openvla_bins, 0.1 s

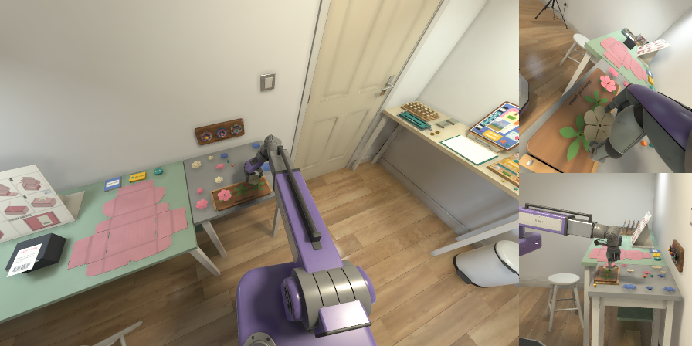R -36 31 932, 0 64 77, -93 28 -23, 36, tips 14 6 122, 15 79 123, 7 35 85, -8 31 76, -18 32 69. Base. Camera 816, 0 -64 -77

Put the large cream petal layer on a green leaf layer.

132 131 129 128 128 128 93 128 128 128 128 128 128 128 128 128 128 128 128 128 128 128 128 128 128
